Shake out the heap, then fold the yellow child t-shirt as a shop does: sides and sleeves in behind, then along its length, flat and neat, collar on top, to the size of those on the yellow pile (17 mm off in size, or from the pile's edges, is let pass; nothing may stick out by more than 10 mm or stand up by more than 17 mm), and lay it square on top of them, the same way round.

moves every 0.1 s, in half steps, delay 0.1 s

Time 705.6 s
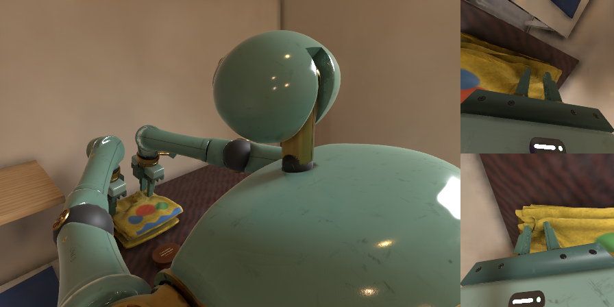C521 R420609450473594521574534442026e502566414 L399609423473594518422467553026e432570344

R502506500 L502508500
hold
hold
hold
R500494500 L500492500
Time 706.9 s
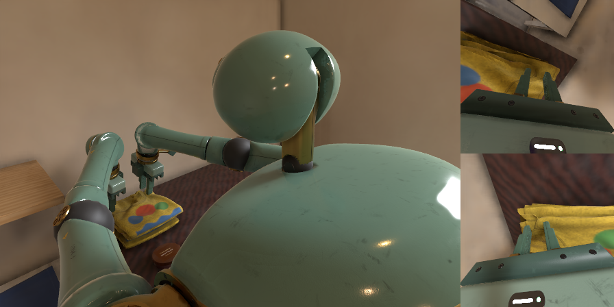C521 R420606450473594521574534442027e502565414 L399606424473595518421468553026e432569345

R506498492496502492500 L512500494492500488500
R504504496 L506506496
R500508498 L500510498
R500510498 L500510500
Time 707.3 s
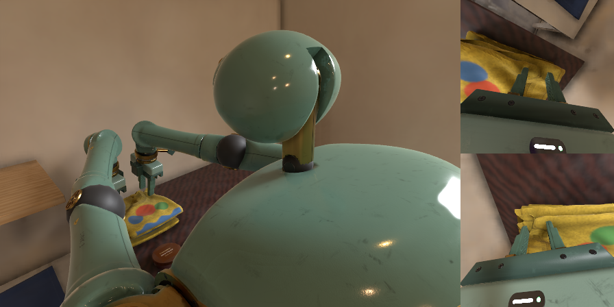C521 R421606449478596518575529440036e498561409 L401607423480597513419476554036e437563348

R500508498 L500508500
R502508500 L502508500
R502508500 L502508498
R500508500 L500508498
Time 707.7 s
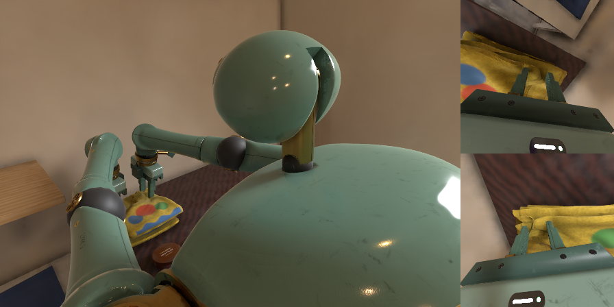C521 R421609449478596519575529440036e498563409 L401609423480597513419476554036e437564348

R500506500 L500506500
hold
hold
R500500500
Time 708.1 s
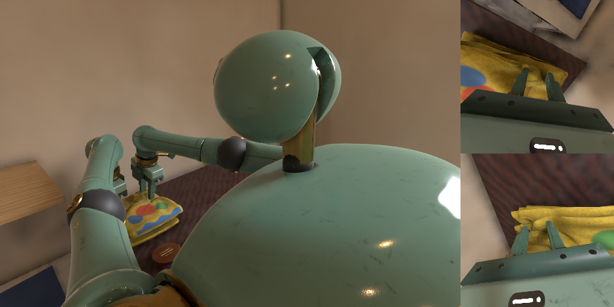C521 R421610449478596519575529440036e498563409 L401610423480597513419476554036e437565348

R500500500500500500497 L500500498500500500497
hold
R502500498500500502497 L502502498500500500497
hold
R504502498500500500497 L502502500500500500497
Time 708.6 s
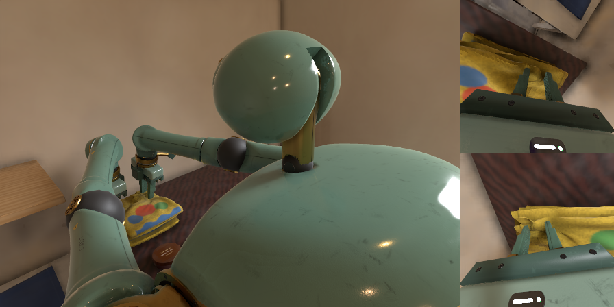C521 R421609449477596518575529440031e499564410 L401610423480597513419476554030e436566348

L502500498
R502500498500500500497 L502500498502500500497
R502500498 L502502498
R502500498500500500497 L502500498500500500497
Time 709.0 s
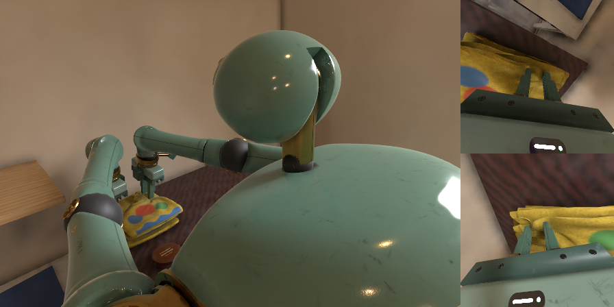C521 R421610449477596518575529440025e500565412 L401610422480597514419476554024e435567347

R502500498 L504500498
R502500498500500500497 L504500498500500500497
R504500498 L502502498
R504500498500500500497 L502502498500500500497
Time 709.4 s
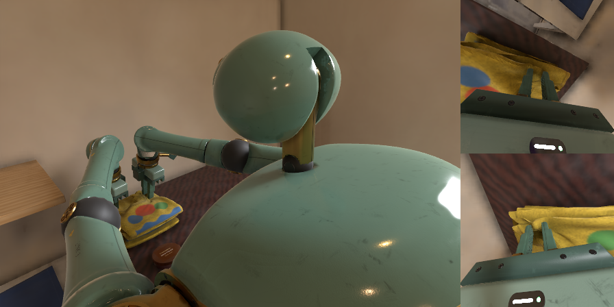C521 R422610448477596518575529440019e501566412 L402610422480597514419476554018e434568346

hold
R502502498500500500497 L502500498500500502497
L502500498
R502500498500500500497 L504500498500500500497
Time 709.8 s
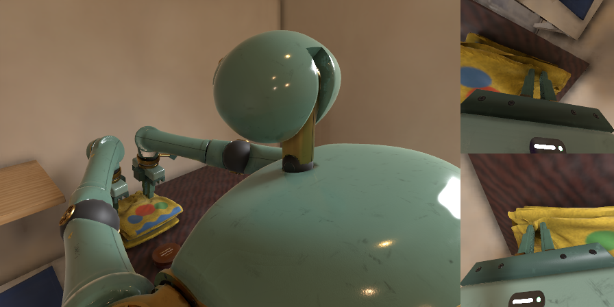C521 R422610448478596518575529440013e502567413 L402611422480597513419476554013e434569346

R504500498
R504500498500500500497 L502500498500500500497
L502500498
R502500498500500500497 L504502498500500500497
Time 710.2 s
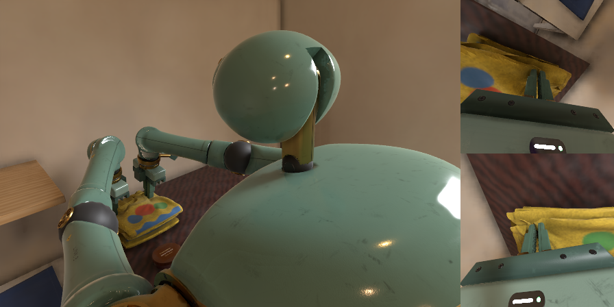C521 R423610448478596518575529440006e503568415 L402611422480597513419476554005e434570345

R502500496
L502502496
R502500498 L502500496
R504500498 L502502496
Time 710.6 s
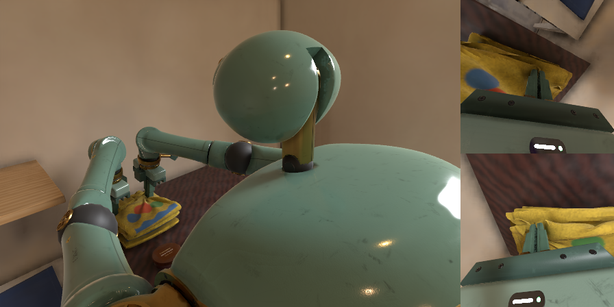C521 R423610448478596518575529440002e503569415 L403611421480597514420476554003e433571345

R504500498500500500506 L504502498500500500506
R504500498
L502500498500500500506
hold
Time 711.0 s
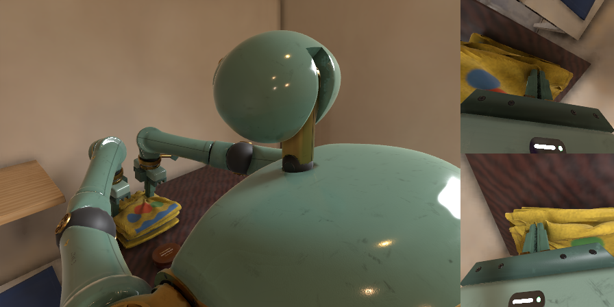C521 R423610447477596518575529440003e504569416 L403611421480597514420475554003e432572344

hold
R500500498
hold
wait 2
R502494500502500502500 L500496498
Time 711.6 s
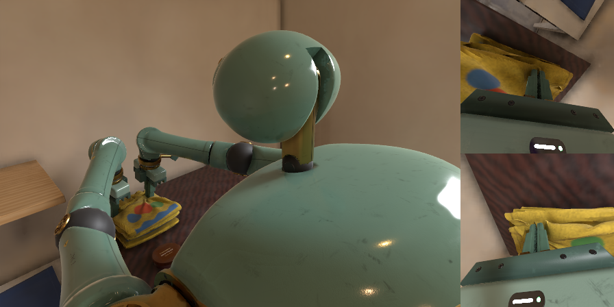C521 R423611447478596518575529440003e504569416 L403611421480597514419475554003e432572344

R502490500502500504500 L500490498502500502500
R502486500502500504500 L500486498502500504500
R500486500502500504500 L500486500502500506500
R500486500504500504500 L500486500502500504500
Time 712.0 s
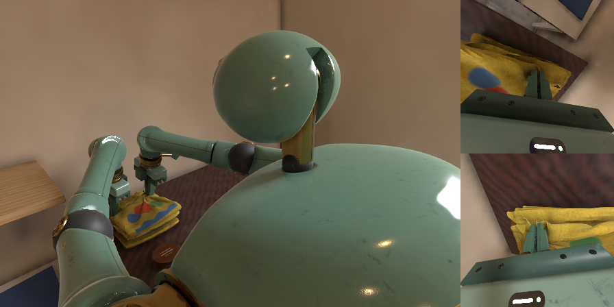C521 R423609447475595520574532440002e506570417 L403609421478596515420473554003e431573344

R502486500504500504500 L500486500502500504500
R502486500504500504500 L500484500502500504500
R500486502 L498484500504500504500
R496490506504500504500 L494488504504500506500
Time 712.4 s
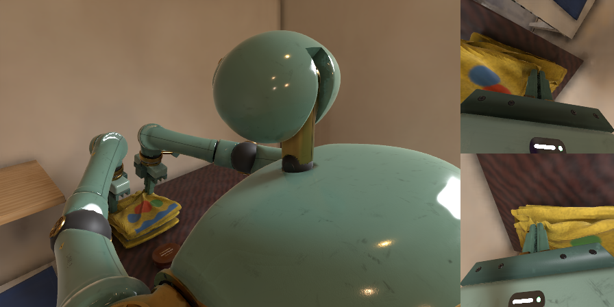C521 R423606447473594522573535441002e507570419 L403606421475595517421470553003e431572343

R492492510506500506500 L488494508504498508500
R490494512506500508500 L488494512506498510500
R490494514504500508500 L486494512506498510500
R490494514506500508500 L486494510506498510500
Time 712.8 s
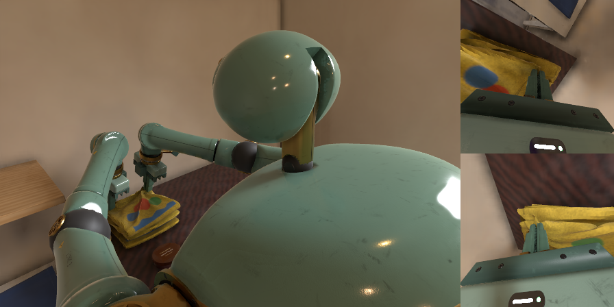C521 R422605450469592525571540443002e508570420 L401605423469593520422464551003e431572343

R490494512506500508500 L486494510506498510500
R490496512506500508500 L486494512506498510500
R490496512506500508500 L486494512506498508500
R490494514506500506500 L488494510506498508500
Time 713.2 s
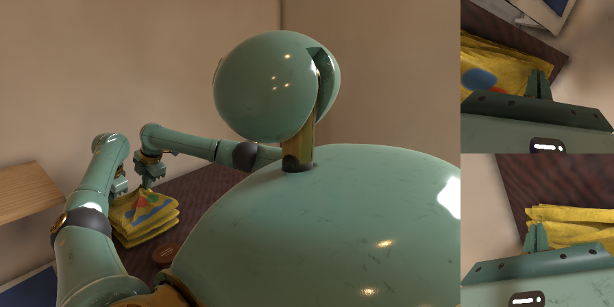C521 R419604453464589529569546444002e508570420 L397604426463590523424457548003e431571343

R492494512506500506500 L488496508506498510500
R494494506 L492496506
hold
R500498500 L500498500
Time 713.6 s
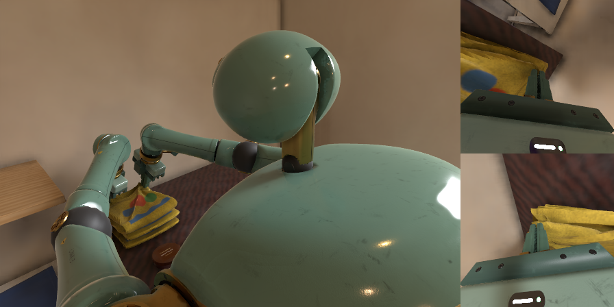C521 R418603455461587532568550446002e508570420 L395603427459587525426451546003e431571344

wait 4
R502498498
hold
hold
hold
R502502500 L500502498
R504504498 L500506498
R504506498500500502500 L500508498
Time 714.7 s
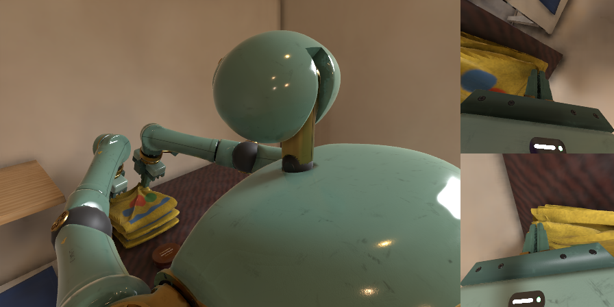C521 R418603455461587532568550446002e508570420 L395603427459587525426451546003e431571344

R504506498 L500508498502500502500
R504508500 L500508498e492504492
R502508498 L500508498e494500494
R504508498 L498506498e496502498
